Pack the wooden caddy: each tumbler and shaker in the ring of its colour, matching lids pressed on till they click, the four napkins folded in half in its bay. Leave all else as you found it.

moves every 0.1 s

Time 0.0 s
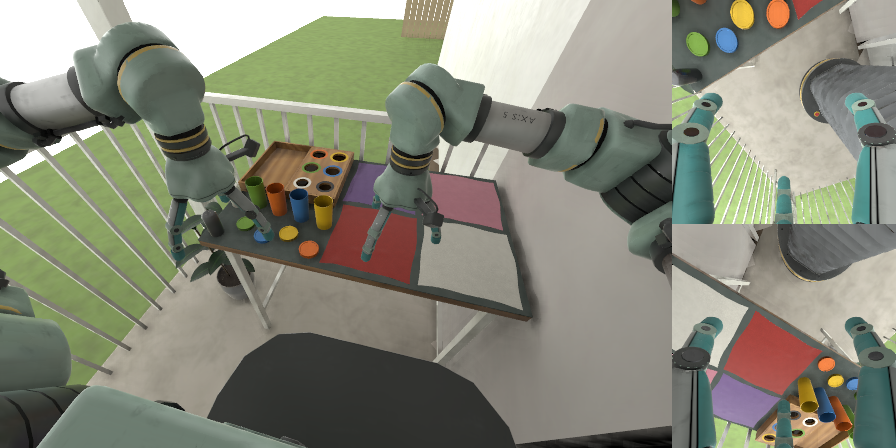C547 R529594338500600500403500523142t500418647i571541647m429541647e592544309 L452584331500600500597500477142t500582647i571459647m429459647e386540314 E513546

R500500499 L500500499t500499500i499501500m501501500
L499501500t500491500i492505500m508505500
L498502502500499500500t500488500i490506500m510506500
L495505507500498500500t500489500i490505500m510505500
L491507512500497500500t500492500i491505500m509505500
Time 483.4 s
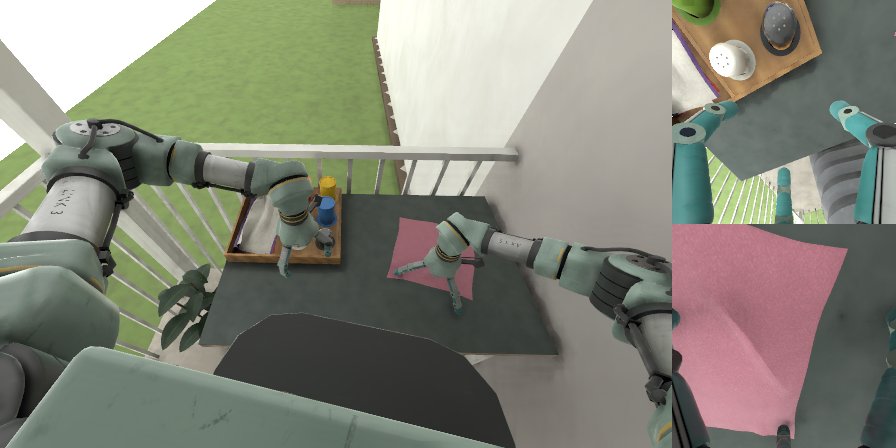C552 R573677336507600501438505422142t500391627i595555629m404554629e610588287 L478640335500600500600500501114t500565647i556468647m444468647e411561329 E512552

R490504493
R489504492
R489504492
R489504492
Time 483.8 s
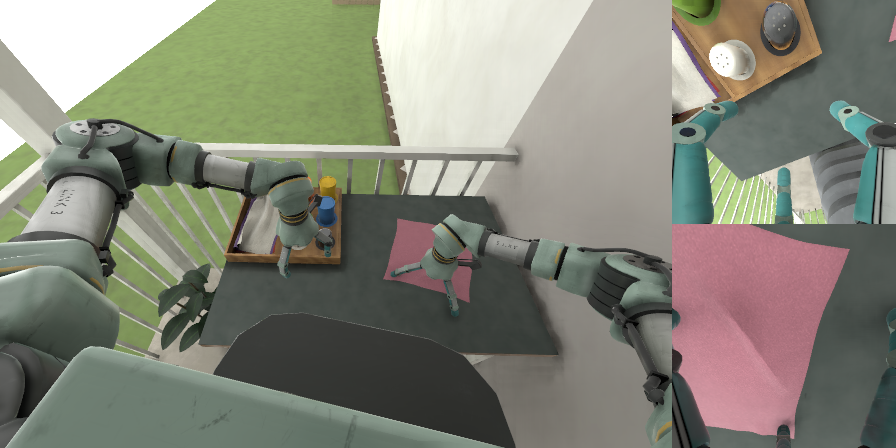C552 R571677334507600501438505422142t500391627i595555629m404554629e610588287 L478640335500600500600500501114t500565647i556468647m444468647e411561329 E512552

R489504492
R490504492m502503500
R490504492
R490504492
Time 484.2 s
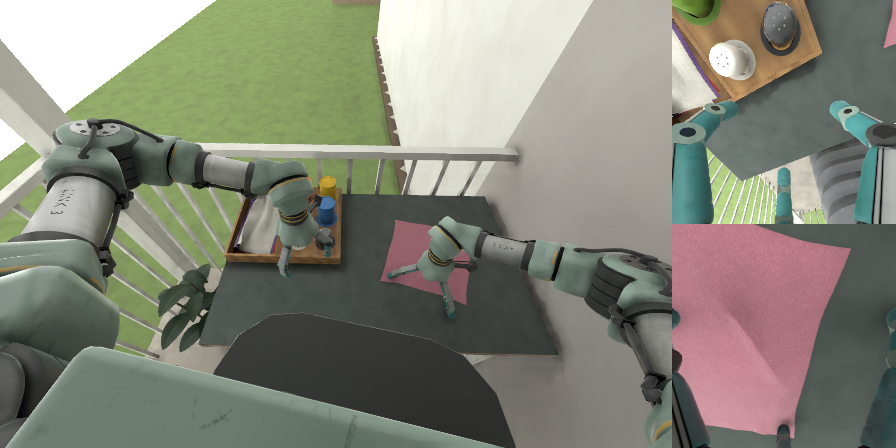C552 R568677333507600501438505422142t500391627i595555629m405554629e609589287 L478640335500600500600500501114t500565647i556468647m444468647e411561329 E512552

R489505491
R489505491m501504499
R490504491
R490504491
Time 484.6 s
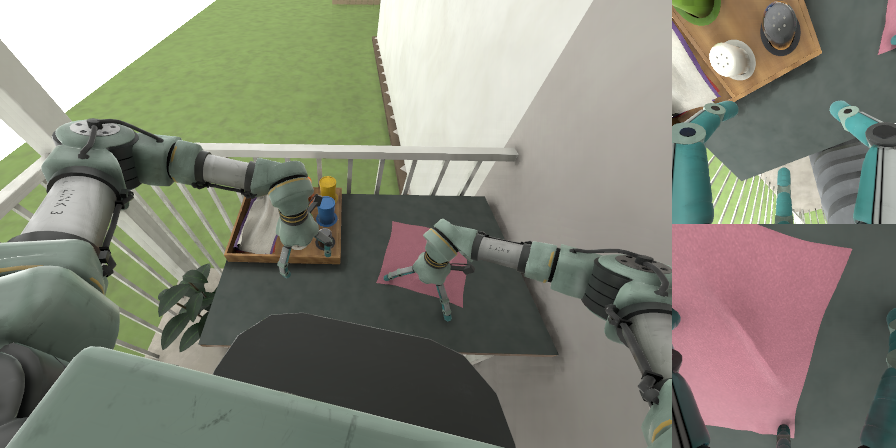C552 R565677331507600501438505422142t500391627i595555629m405554629e608589287 L478640335500600500600500501114t500565647i556468647m444468647e411561329 E512552

R490504491
R490505491m501504499
R490505491
R489504491
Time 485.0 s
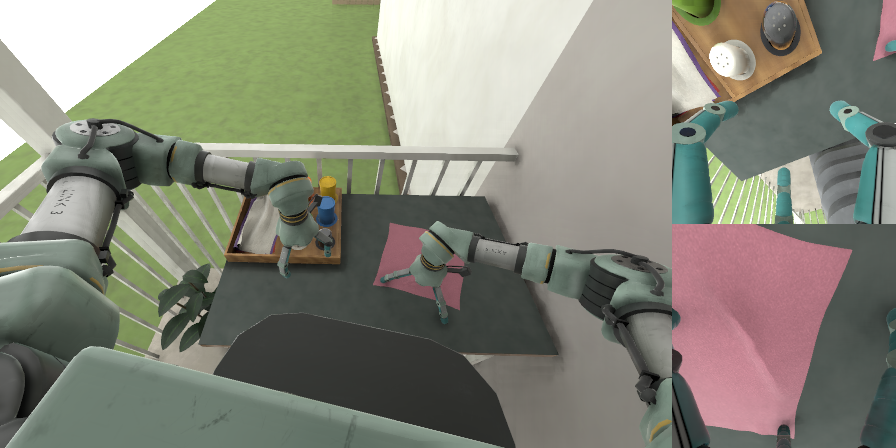C552 R562677329507600501438505422142t500391627i595555629m405555629e608590288 L478640335500600500600500501114t500565647i556468647m444468647e411561329 E512552

R489504491m501505499
R489504492
R490504492
R490504492m502501501
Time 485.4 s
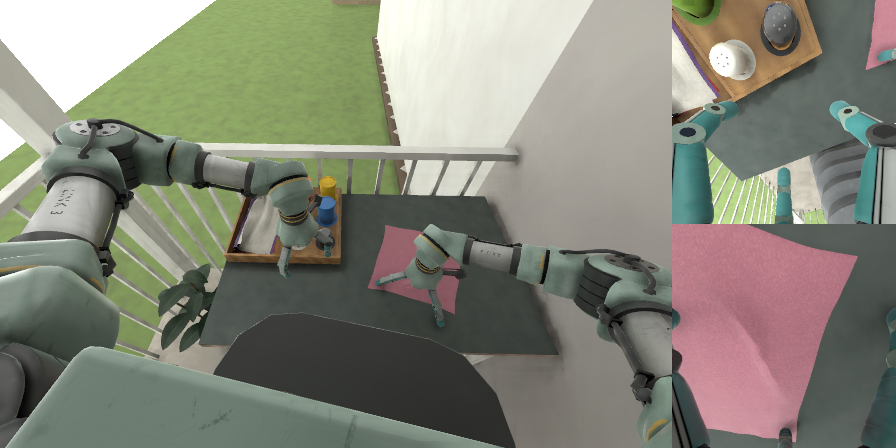C552 R559677327507600501438505422142t500391627i595555629m403558626e606590288 L478640335500600500600500501114t500565647i556468647m444468647e411561329 E512552

R491504492
R490504492m503499502
R490504492m503500502
R489504492
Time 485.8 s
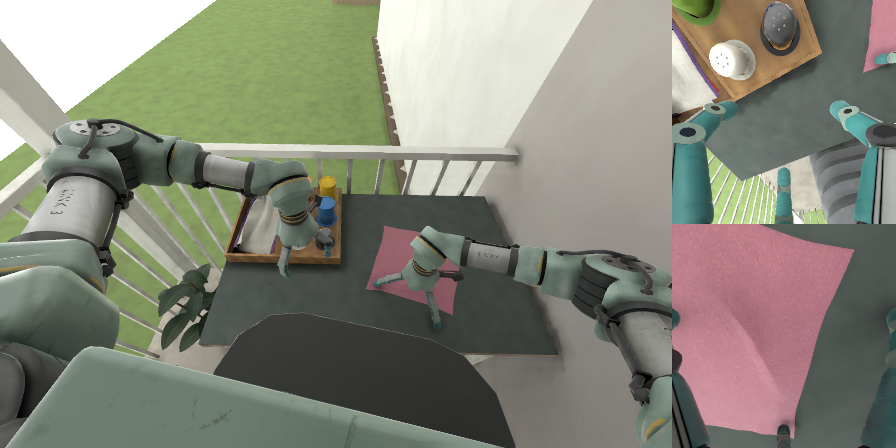C552 R557677326507600501438505422142t500391627i595555629m405554629e606591288 L478640335500600500600500501114t500565647i556468647m444468647e411561329 E512552

R489505491m502502500
R489504491m502503500
R489504491
R489505491
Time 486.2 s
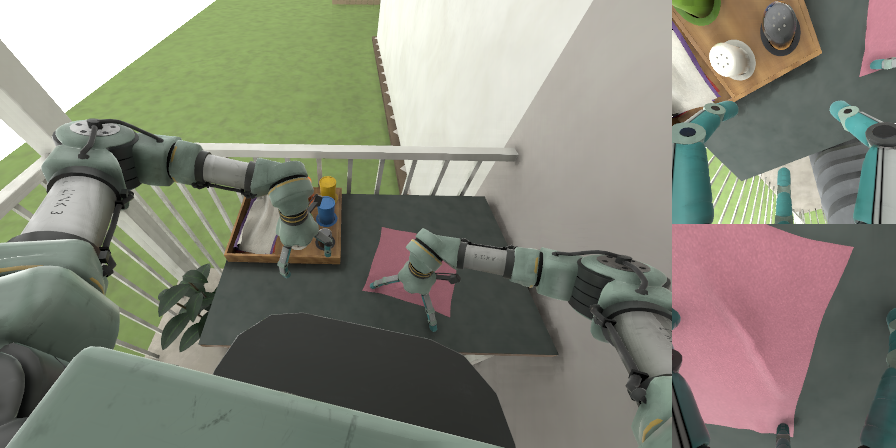C552 R554677324506600501438505422142t500391627i595555629m405553630e605592289 L478640335500600500600500501114t500565647i556468647m444468647e411561329 E512552

R490505491m500505499
R490504491m500505498
R490503492m501504499
R490503493
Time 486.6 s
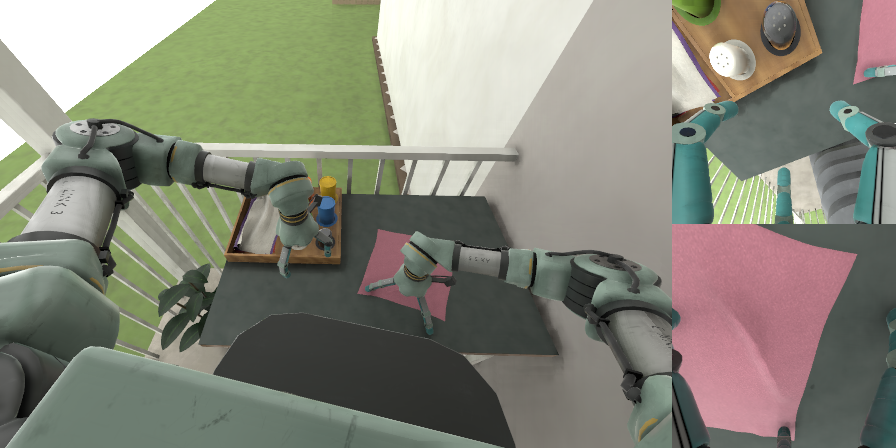C552 R551677322507600501438505422142t500391627i595555629m404556628e603592289 L478640335500600500600500501114t500565647i556468647m444468647e411561329 E512552

R490504492m503503501
R490504492m502503500
R490504491
R490504492
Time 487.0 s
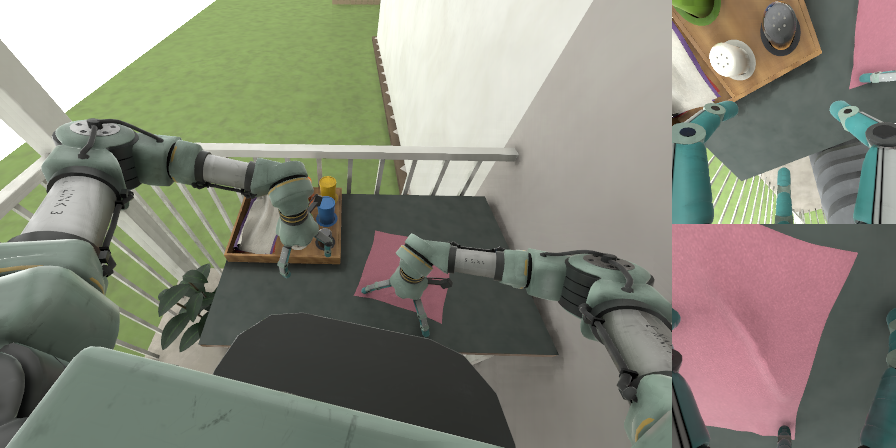C552 R548677321507600501438505422142t500391627i595555629m404556628e602593290 L478640335500600500600500501114t500565647i556468647m444468647e411561329 E512552

R490504491m502502501
R490504491m502502500
R490504491
R490504492
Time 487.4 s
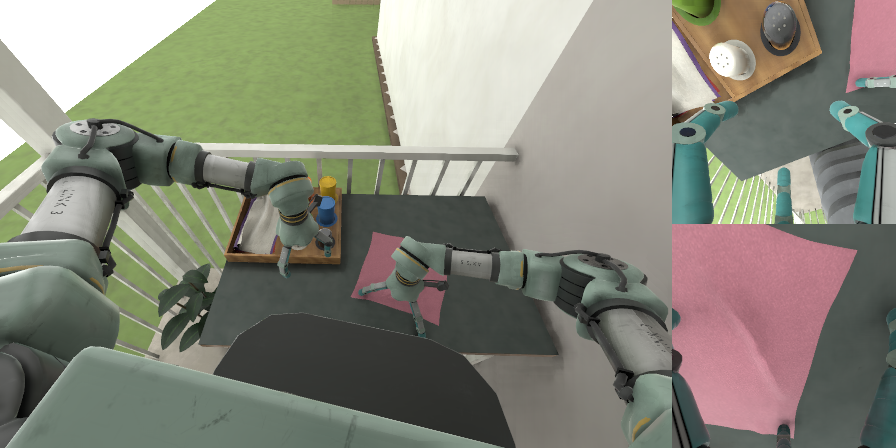C552 R545677320507600501438505422142t500391627i595555629m406554630e601594291 L478640335500600500600500501114t500565647i556468647m444468647e411561329 E512552

R490505491
R490505490
R490505490m500505498
R490505490m499506497
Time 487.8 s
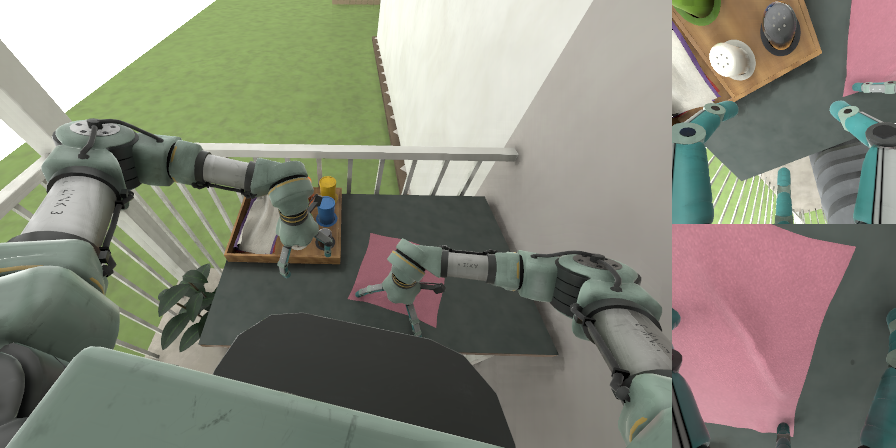C552 R543677318506600501438505422142t500391627i595555629m406553630e600594291 L478640335500600500600500501114t500565647i556468647m444468647e411561329 E512552

R490504491
R490504491m499506497
R490504492
R490504492
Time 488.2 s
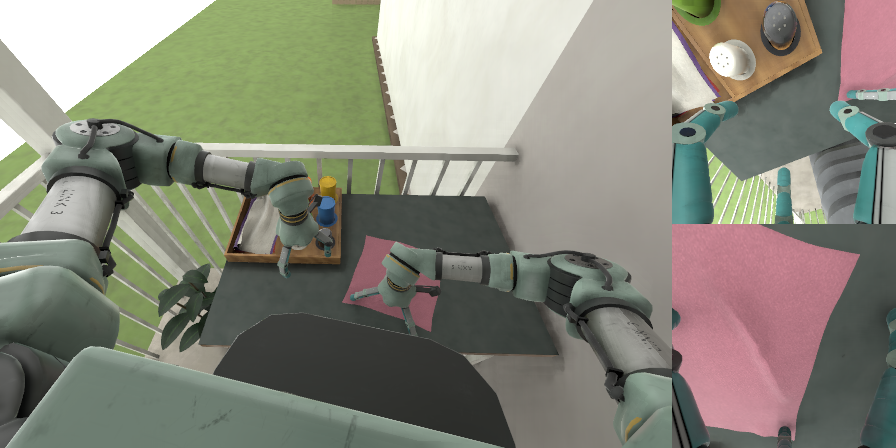C552 R540677316507600501438505422142t500391627i595555629m404557628e598595292 L478640335500600500600500501114t500565647i556468647m444468647e411561329 E512552

R490503492
R490503492
R491503492m501502500
R491504492m502501501
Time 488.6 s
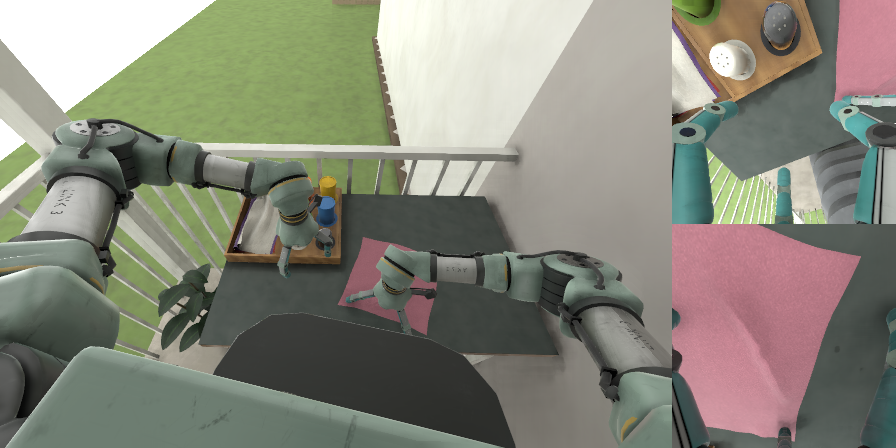C552 R537677314507600501438505422142t500391627i595555629m403557627e596596292 L478640335500600500600500501114t500565647i556468647m444468647e411561329 E512552

R491504493
R492503493
R493504494
R495504495m503501501
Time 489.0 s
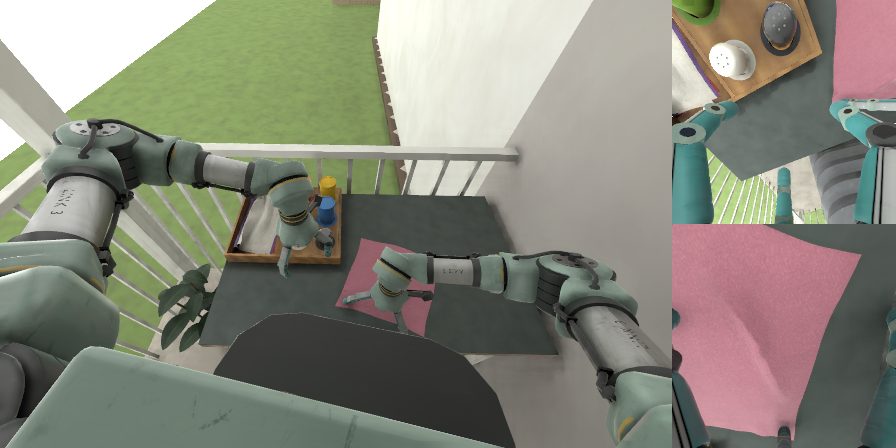C552 R535677313507600501438505422142t500391627i595555629m404556628e594597293 L478640335500600500600500501114t500565647i556468647m444468647e411561329 E512552

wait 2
R499504496
hold
Rm500503499
hold
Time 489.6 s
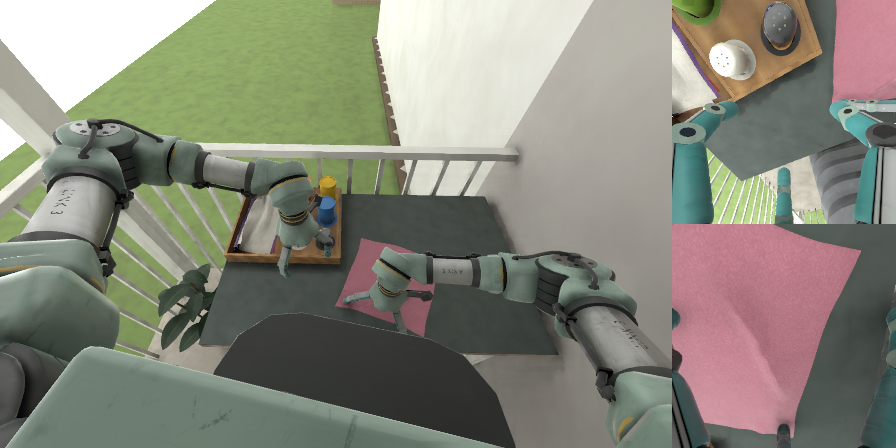C552 R534677313506600501438505422142t500391627i595555629m405554629e594597293 L478640335500600500600500501114t500565647i556468647m444468647e411561329 E512552

R500503496m500504499 L501500500
R499500496e492494508 L503500501
R499493497e493487512 L507501503500501500500
R500485498e496481514 L512501506500502500500
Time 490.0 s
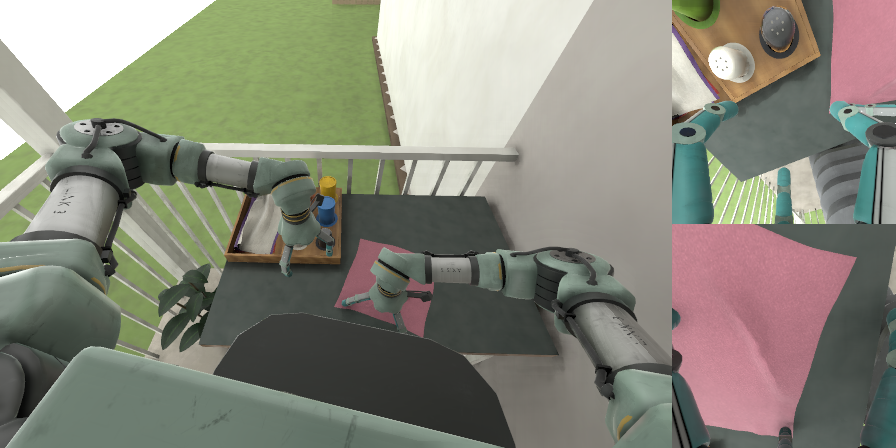C552 R534676312508600500439505421142t500391627i595555629m404558628e594595294 L479640336500600500600500500114t500565647i556468647m444468647e413561329 E512552

R504479503500501498500m502499501 L519501510500504500500
R511478508500504499500m500498501 L526501514500505500500
R521481514500508500500m499498500 L531502517500505500500
R529487520500512500500m499498500 L534502518500506500500
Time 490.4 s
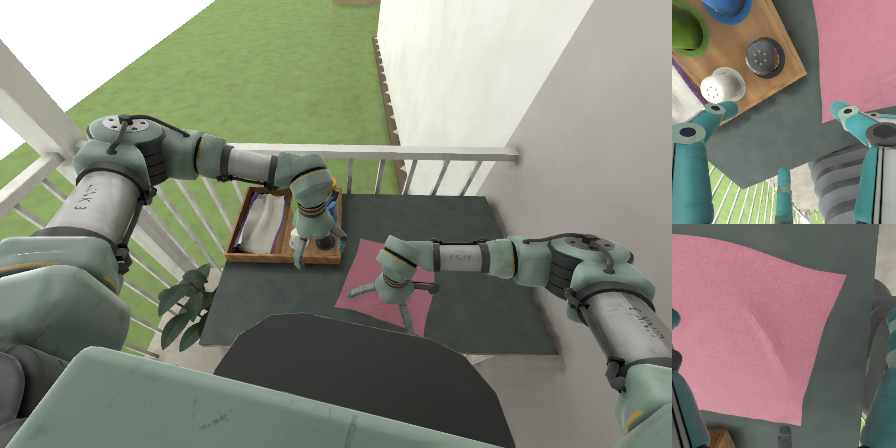C552 R539668316509600500434506425142t500391627i595555629m405556628e596589296 L488641342500600500600500495114t500565647i556468647m444468647e421561332 E512552

R534491525501514500500 L536503519501506500500
R536493527501515500500 L537502520501506500500
R537494527501515501500 L537502521501506499500
R537494527501516501500 L537502520500506499500
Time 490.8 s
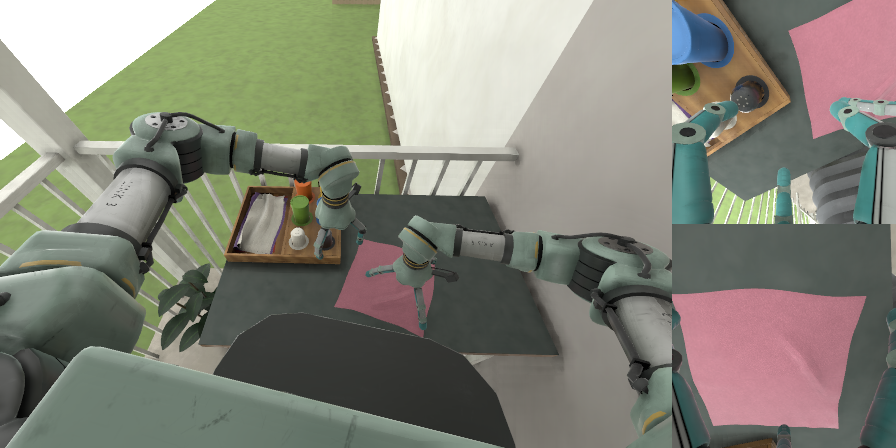C552 R551666325508600499422506438142t500391627i595555629m405555629e603586293 L501642349500600500599500487114t500565647i556468647m444468647e434562335 E512552

R537494527502516501500 L537503520500506499500
R536493527502515500500 L537504520500507500500
R535494527501514500500 L535507521501507500500
R533495526501513500500 L533511521501508500500
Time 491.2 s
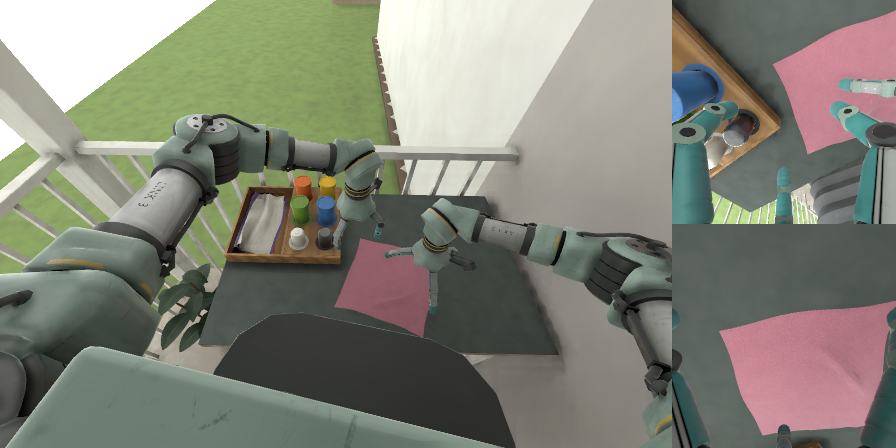C552 R562664334508600499413506451142t500391627i595555629m405555629e608584291 L512643355500600499598500481114t500565647i556468647m444468647e448563336 E512552

R530497525500507500500 L530518521501508501500
R526499524500496500500 L526524520501507501500
R522500523499488500500 L520529518501506502500
R518502521499484500500 L515531515502505502500
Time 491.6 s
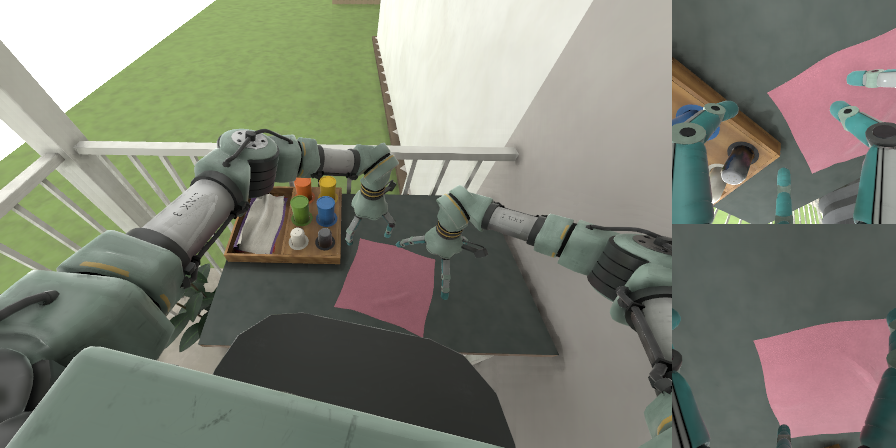C552 R572664343507600498414505449142t500391627i595555629m405555629e608582291 L522652363498600500596502471114t500565647i556468647m444468647e463568334 E512552

R514502518498485500500 L510530512502505502500
R510502514499487500500 L507526510502504501500
R508501510499490499500 L505520507501504501500
R505501507499493499500 L503513504
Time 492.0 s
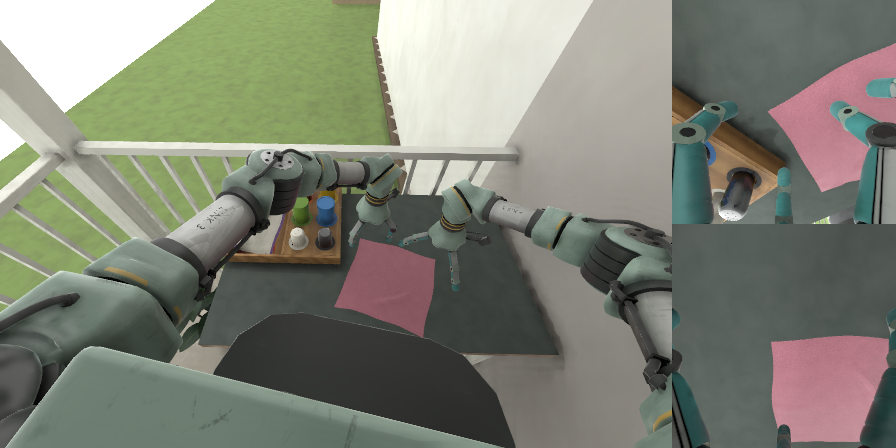C552 R576664348508600497423504437142t500391627i595555629m405555629e606581293 L525660367496600501594504466114t500565647i556468647m444468647e472575330 E512552

R502501504500495500500 L502507502
R500501501500498500500
hold
R500500499
L499500499
hold
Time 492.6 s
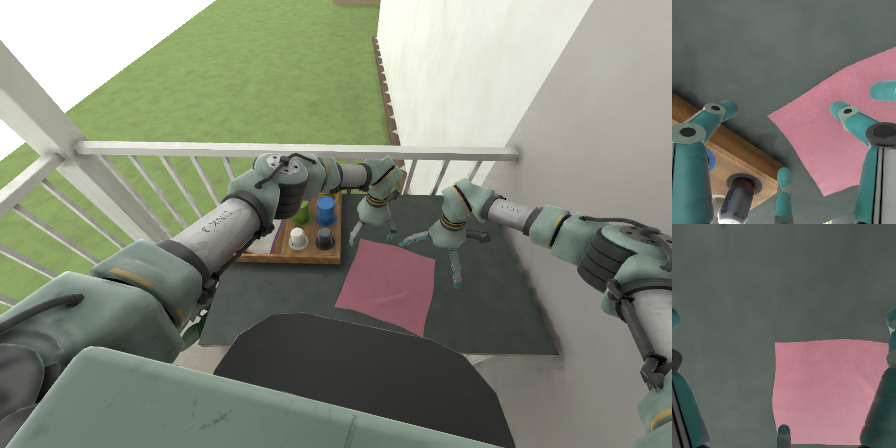C552 R577665349508600497424504435142t500391627i595555629m405555629e605581294 L525662368496600501594505466114t500565647i556468647m444468647e475576329 E512552

hold
hold
hold
R499500500
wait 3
Ri501500500
Rt500503504i498498503m503498503
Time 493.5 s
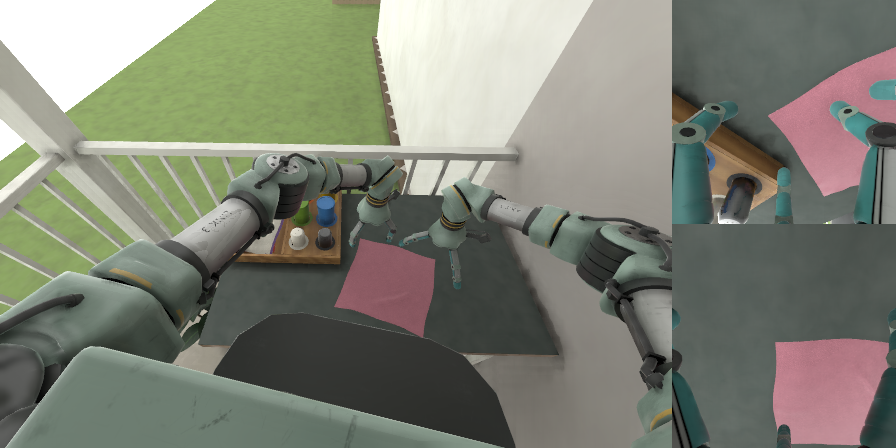C552 R577665349508600497424504435142t500391627i595556629m405555629e605581294 L525662368496600501594505466114t500565647i556468647m444468647e475576329 E512552

Rt500512510i489493509m511494509
Rt500521516i481488515m519489515
Rt500523516i479488515m521488515
Rt500516510i485491510
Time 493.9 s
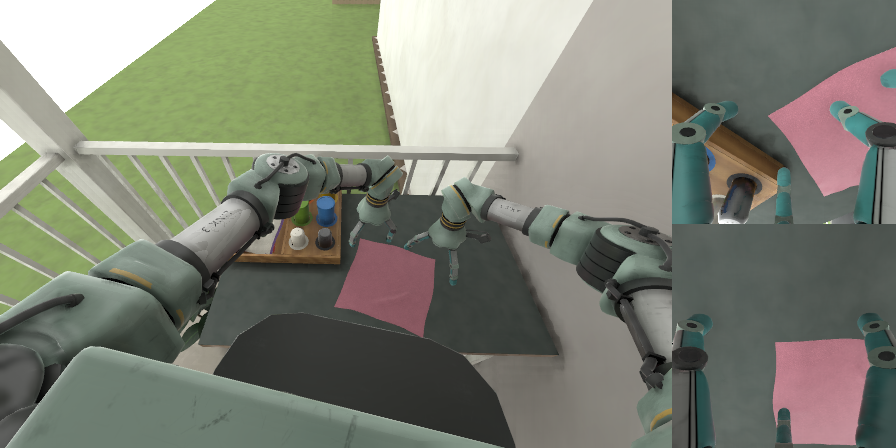C552 R577665349508600497424504435142t500410642i580546642m420546642e605581294 L525662368496600501594505466114t500565647i556468647m444468647e475576329 E512552

hold
hold
hold
R499501499 L500501499
R499502499 L500503499
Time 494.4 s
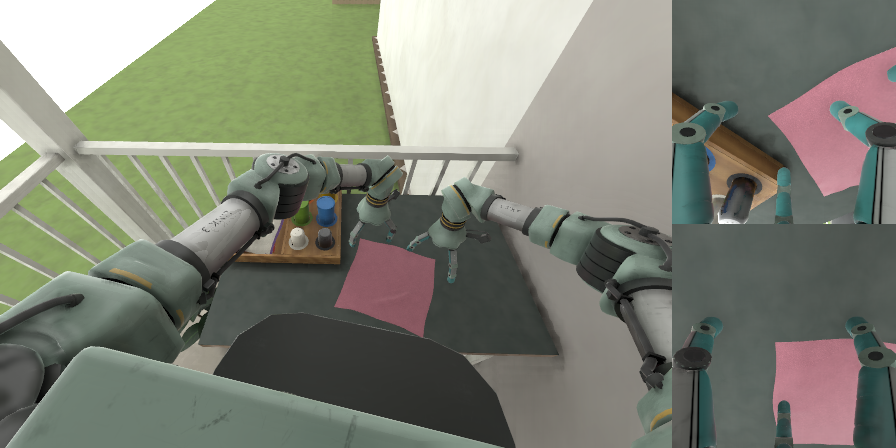C552 R577665349508600497424504435142t500418647i571541647m428541646e605581294 L525662368496600501594505466114t500565647i556468647m444468647e475577329 E512552

R498505500 L502507498
R497507500 L503511498
R496511500 L504515498
R496512501 L504518499
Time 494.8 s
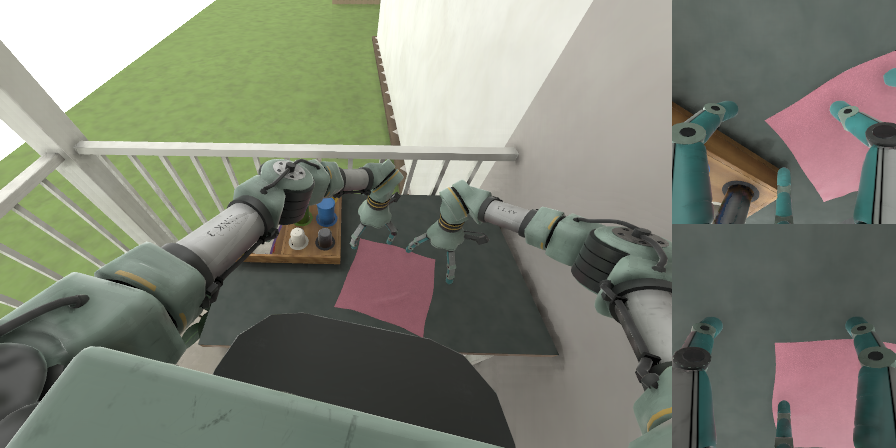C552 R576667350508600497424504435142t500418647i571541647m428541646e603582295 L526665368496600501594504466114t500565647i556468647m444468647e477579327 E512552

R496512501 L505518499
R497510501 L504515499
R498508500 L503511499
R498505500 L502507499
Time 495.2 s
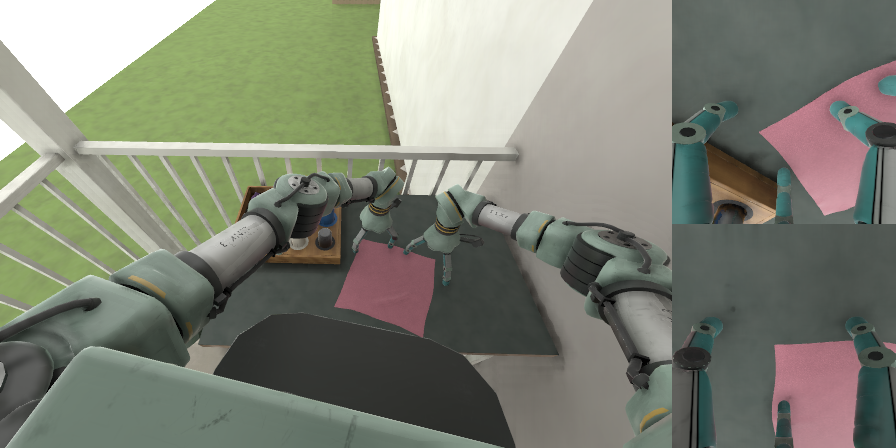C552 R575671350508600497424504435142t500418647i571541647m428541646e601585295 L528671368496600501594505466114t500565647i556468647m444468647e483583323 E512552

hold
hold
L499500499
R500500499
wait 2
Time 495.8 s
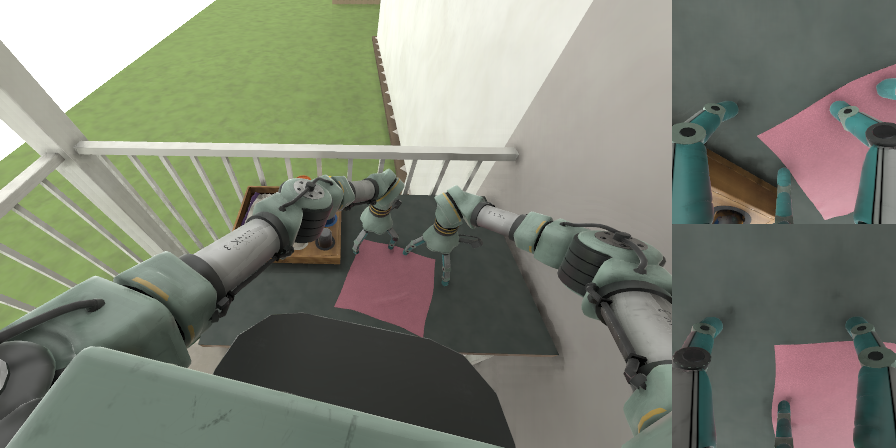C552 R575672350508600497424504435142t500418647i571541647m428541646e601585295 L529672368496600501594505466114t500565647i556468647m444468647e485584322 E512552

hold
L499499498
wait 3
R499500499
R499501499 L498501499
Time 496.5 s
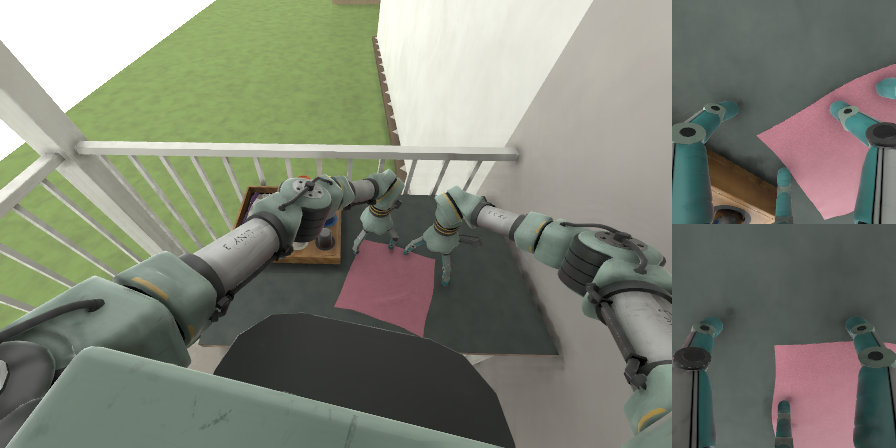C552 R575672350508600497424504435142t500418647i571541647m428541646e601585295 L529672368496600501594505466114t500565647i556468647m444468647e484584322 E512552

R499503499 L498502499
R500503499 L499503498
R500504499 L499503498
R500503499 L499503498
